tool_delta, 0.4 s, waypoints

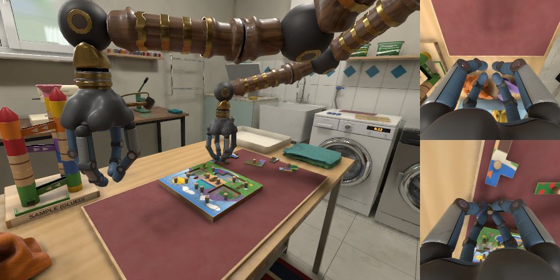R 59 344 852, 0 100 0, 29 0 -96, 22, tips 0 -21 179, 21 0 179, 0 21 179, -20 0 178. L -215 207 395, 0 100 0, 100 0 -1, 22, tips 0 20 179, 21 0 179, 0 -21 179, -21 0 179. Camera 388, 1 30 95, 100 -3 0

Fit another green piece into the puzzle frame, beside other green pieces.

R499500502500500500487t500507500i493500500m500492500r505500500 L500500500500500500499t500500500i501500500m500500500r500500500
